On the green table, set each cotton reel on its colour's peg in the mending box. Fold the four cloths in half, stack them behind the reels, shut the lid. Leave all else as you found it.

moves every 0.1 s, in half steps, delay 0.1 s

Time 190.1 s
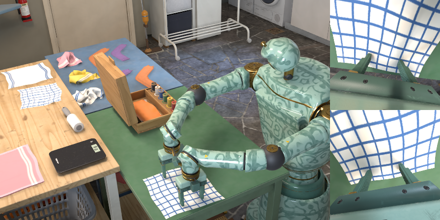C531 R494796592503600501407504464075e522736658 L509794550500600501592499539075e581737542

R500508500 L500508500
hold
L502508500500500498500
hold
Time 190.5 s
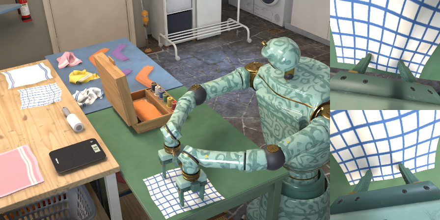C531 R494796592502600501407503464075e522737658 L509794550500600500592500539075e581738542

hold
L500506500
R502506500
R504506500500500498490 L504506502500500498490
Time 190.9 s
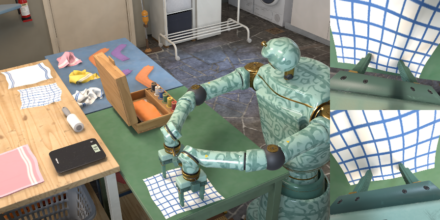C531 R494796592502600501407503464075e522737658 L509794550500600500592500539074e581738542

R506506502500500498490 L506506502500500498490
R510506505500500498490 L510506505502500498491
R512506505500500498490 L512506505
R512506505500500498491 L514506505500500498493
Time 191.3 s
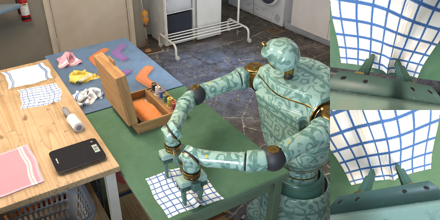C531 R495796593502600501407502464056e521736659 L510794550500600500592500539057e582738540

R514506505 L514506505500500498500
R512506505500500500493 L512506505500500498490
R514506505 L514506505502500498490
R512506503500500498492 L512506505502500500494
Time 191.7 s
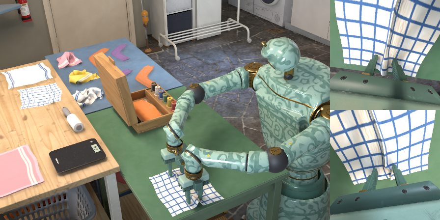C531 R496796594502600501407502464041e520736661 L512794551500600500592501539040e583738538

R514506503 L514506505
R512506503500500500492 L512506505500500498490
R514506505 L514508505
R512506505500500498492 L510506505500500500494
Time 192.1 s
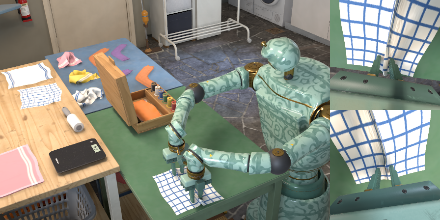C531 R498796594502600501407502464025e520736662 L513794552499600500592501539024e585738536

R512506505 L512506505
R508506503500500500493 L508508503500500498491
R508506503 L508508503
R506506502500502498494 L504506500500500498495
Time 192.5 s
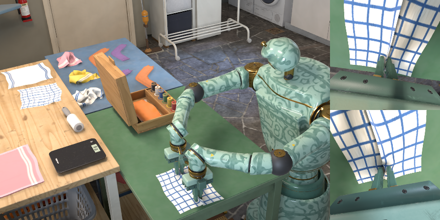C531 R500796595501600500407502464011e519736664 L515794552499600499592501539008e586738535

R506506502502500498494 L506506502
hold
L506508500
R506506502500500498500 L504508500
